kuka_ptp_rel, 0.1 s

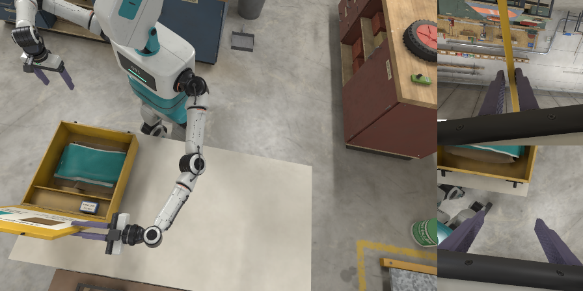R joints 127 58 -100 115 -63 101 -150, 368 -254 338, 0 0 -100, 47 -88 0, 96. L joints 69 37 -41 37 138 -69 113, 720 265 363, 52 -85 -1, 82 50 -27, 21. Torso joints 398. Base. Camera 586 634 1330, -39 -17 -90, -60 79 11

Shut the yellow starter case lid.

L: PTP_REL {A1 -0.87, A2 0.65, A3 0.34, A4 1.94, A5 0.04, A6 0.44, A7 -0.43}
L: GRIP(19.8)
